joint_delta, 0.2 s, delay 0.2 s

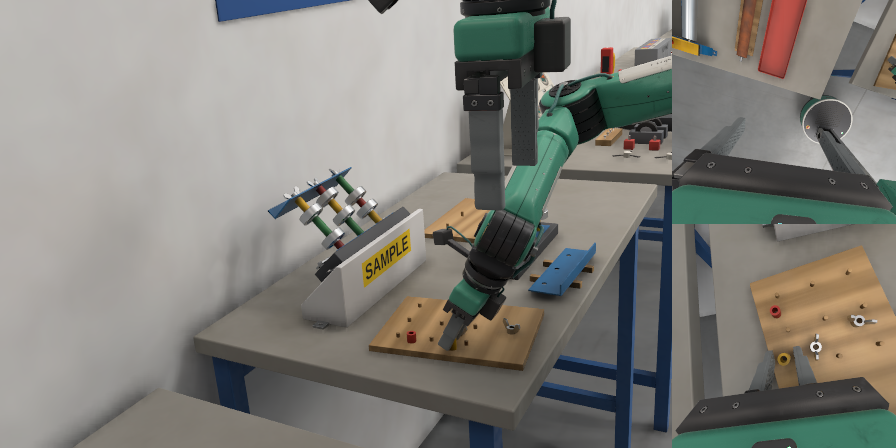R joints 76 0 -106 82 -131 76 101, 602 112 34, 46 -6 -89, -12 -99 0, 28. L joints 24 110 -5 103 113 -104 11, 392 580 453, 0 0 -100, 0 -100 0, 110. Torso joints 724. Base. Camera 264 1134 611, 43 -84 -32, -90 -43 -10

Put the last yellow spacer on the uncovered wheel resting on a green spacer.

R502501501501502502499472
